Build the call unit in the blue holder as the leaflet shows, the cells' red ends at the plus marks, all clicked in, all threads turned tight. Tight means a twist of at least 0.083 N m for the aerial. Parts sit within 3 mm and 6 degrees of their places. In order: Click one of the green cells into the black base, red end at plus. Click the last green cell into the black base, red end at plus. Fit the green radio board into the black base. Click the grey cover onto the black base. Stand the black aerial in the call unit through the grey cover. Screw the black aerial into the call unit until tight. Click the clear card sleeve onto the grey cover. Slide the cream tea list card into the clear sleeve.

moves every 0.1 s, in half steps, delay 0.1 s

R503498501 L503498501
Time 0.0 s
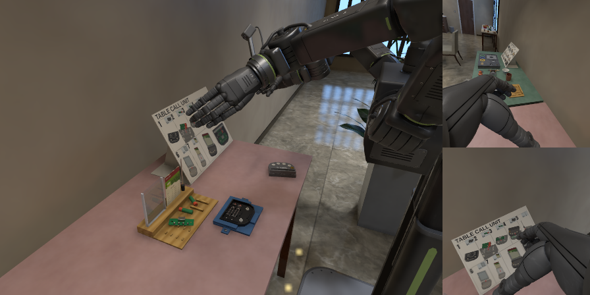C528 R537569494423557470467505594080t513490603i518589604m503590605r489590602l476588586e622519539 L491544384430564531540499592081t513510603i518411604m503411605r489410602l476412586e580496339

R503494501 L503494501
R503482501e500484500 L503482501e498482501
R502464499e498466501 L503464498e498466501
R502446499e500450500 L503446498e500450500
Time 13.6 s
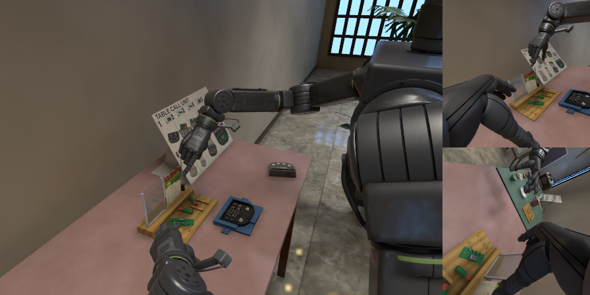C528 R479603423468594512465500406060t513489603i513588604m505536564r492534557l482532552e568567464 L482610353523578558558536427081t513510603i518411604m503411605r489410602l476412586e546599273

R483564514t500511501i500488501
R473594522498502501500t500512500i500491499
R471610526t500511500i500491499
R471618526t500512500i500490500
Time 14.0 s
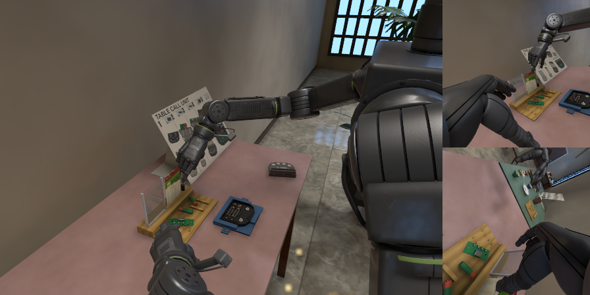C528 R475614425468594512465500406041t513502604i513574605m505537563r492534556l482533550e567570462 L482610353523579558558536427081t513510603i518411604m503411605r489410602l476412586e546599273

R474618524500502500500t500514500i500487500
R482606517t500511500i500488500
R492586509t500510500i500495500
R499554503t500504500i500497500
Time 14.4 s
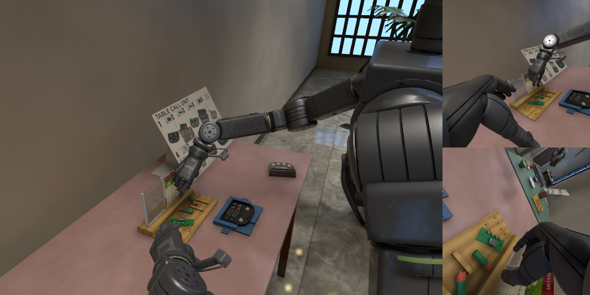C528 R471633429468594511464499407020t513516605i513560605m505537563r492534556l482533550e563577455 L482610353523579558558536427081t513510603i518411604m503411605r489410602l476412586e546599273

Rt501513497i502483496m500500498r500500499l501500499
R503506501t500501500i500497500m500500499r500499500l501500500
Rt501511497i501490497r500500499
Rt499496501i498507501m500500501r500500501
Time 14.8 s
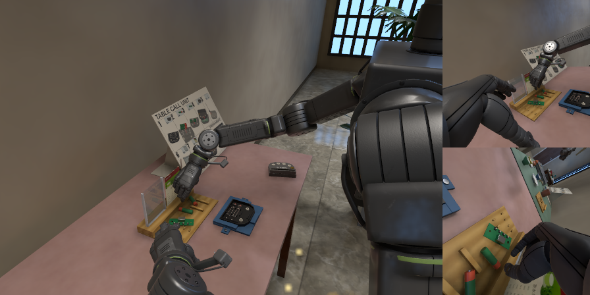C528 R471638429468594512464499407007t513524604i514552604m505537561r492534555l482533550e562579452 L482610353523578558558536427081t513510603i518411604m503411605r489410602l476412586e547599273

R502500499i499505501
R502516499i499507502
R502542499502500499500
R503556501
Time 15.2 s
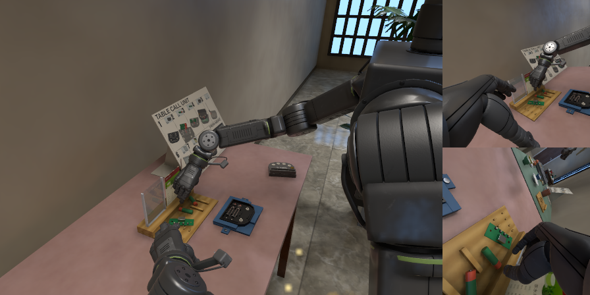C528 R471639429468594512464499407013t513521604i513557605m505537562r492534556l482533550e562580451 L482610353523578558558536427081t513510603i518411604m503411605r489410602l476412586e546599273

R501556502
R500542500
R502530499
R503518498
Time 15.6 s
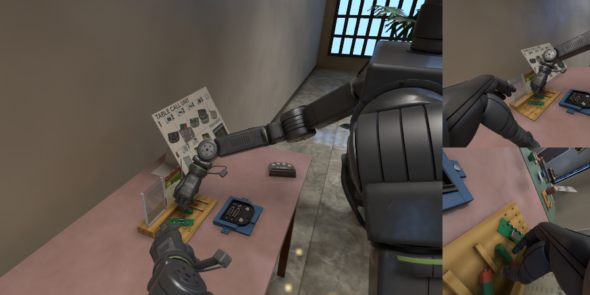C528 R470648429468594512464500407013t512521604i513557605m505537562r492534556l482533550e560582447 L482610353523578558558536427081t513510603i518411604m503411605r489410602l476412586e546599273

hold
R503502501
hold
hold
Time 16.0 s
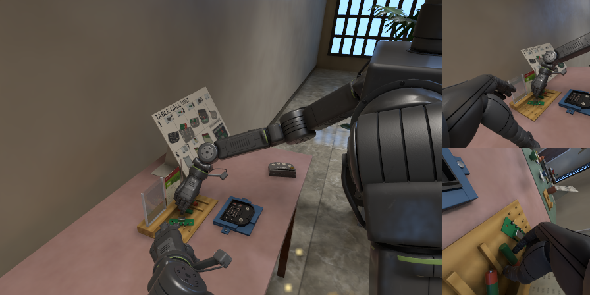C528 R471650429468594512464500407013t512521604i513557605m505537562r492534556l482533550e560583446 L482610353523578558558536427081t513510603i518411604m503411605r489410602l476412586e546599273

Rt500501500i500499500
Rt500505500i500495500
hold
Ri500494500
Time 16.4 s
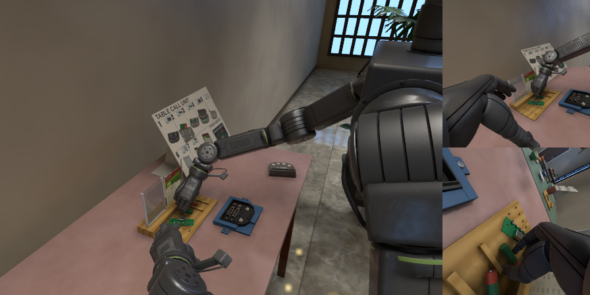C528 R471650429468594512464500407011t513523604i513557606m505537562r492534556l482533550e560583446 L482610353523578558558536427081t513510603i518411604m503411605r489410602l476412586e546599273

Rt500504500i501493499
Rt500504500i501492499
Ri501492499
Rt500504500
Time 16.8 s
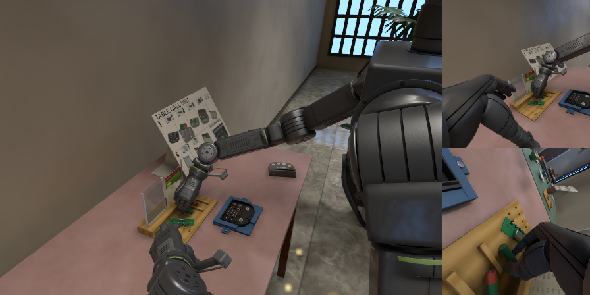C528 R471650429468594512464500407004t513527604i513552606m505537562r492534556l482533550e560583446 L482610353523578558558536427081t513510603i518411604m503411605r489410602l476412586e546599273

Rt500502499i500496498r500500499
Rt501507498i502492497m500500498r500500498l500500499
Rt501511496i502488495m500500497r500500497l500500498
Rt501510497i502489497
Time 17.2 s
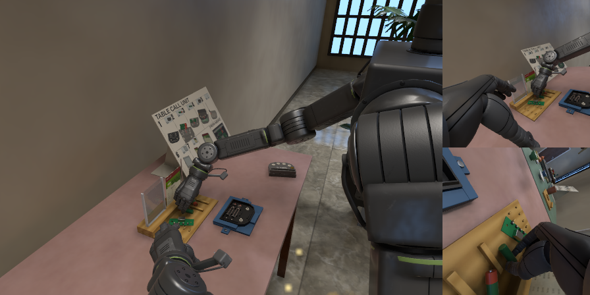C528 R471650429468594512464500407003t513528604i513551605m505537562r492534555l482533550e560583446 L482610353523578558558536427081t513510603i518411604m503411605r489410602l476412586e546599273

Rt501511496i502488496m500500497r500500498l501500498
Rt501509497i502490497m500500497r500500498l501500498
Rt501511497i502488496r500500498
Rm500500497r500500498l500500498
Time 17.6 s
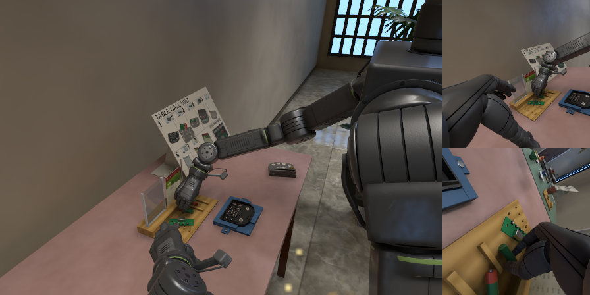C528 R471650429468594512464500407002t513529604i513550605m505537558r492534552l483533547e560583446 L482610353523578558558536427081t513510603i518411604m503411605r489410602l476412586e546599273

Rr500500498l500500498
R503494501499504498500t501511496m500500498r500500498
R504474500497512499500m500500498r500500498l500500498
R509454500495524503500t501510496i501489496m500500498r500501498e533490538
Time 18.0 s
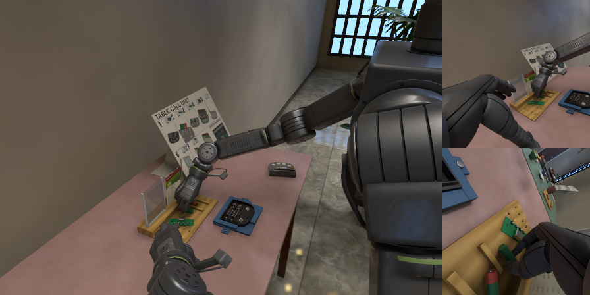C528 R471650429469594513463500407002t513529604i514550605m505537555r492533550l482533545e560583446 L482610353523578558558536427081t513510603i518411604m503411605r489410602l476412586e546599273

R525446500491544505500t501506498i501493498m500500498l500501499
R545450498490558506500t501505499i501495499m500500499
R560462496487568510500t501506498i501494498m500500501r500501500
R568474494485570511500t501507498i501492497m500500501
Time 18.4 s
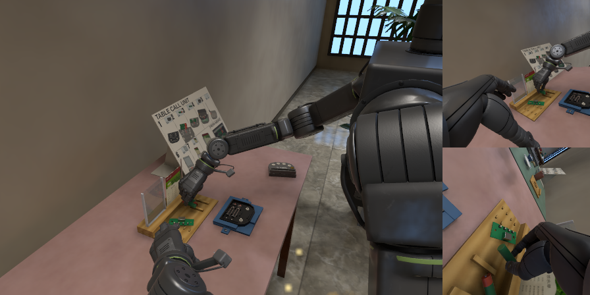C528 R475642430471594517441496419003t513528604i514550606m505537553r492534548l482534544e568582453 L482610353523578558558536427081t513510603i518411604m503411605r489410602l476412586e546599273

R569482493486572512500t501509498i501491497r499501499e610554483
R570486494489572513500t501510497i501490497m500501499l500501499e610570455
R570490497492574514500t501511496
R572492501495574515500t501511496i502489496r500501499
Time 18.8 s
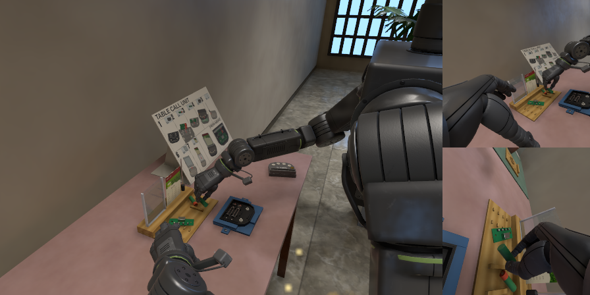C528 R486639428472594521415486449002t513529604i513550605m505538554r491535548l482535543e586589453 L482609353523578558558536427081t513510603i518411604m503411605r489410602l476412586e546599273

R572494501497576515500t501512496i502488495m500500499 L502498499
R572494501497576515500
R572494501500576516500
R572498501502576515500
